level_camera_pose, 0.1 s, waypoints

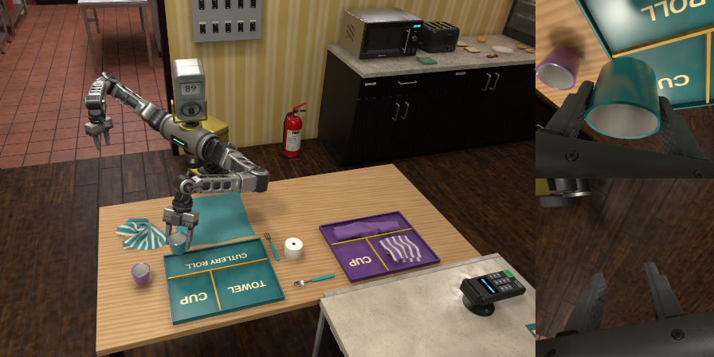R -691 996 1594, 0 100 0, -52 0 -85, 40. L -267 1034 1037, -12 91 -40, 96 0 -28, 63. Base. Camera 1178, 2 58 81, 100 -4 0
R327749649500600500448500415040 L433759509488591460596500472063 B500500500

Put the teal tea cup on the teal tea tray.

R327749648500600501448501415040 L438761504490591459597500476059
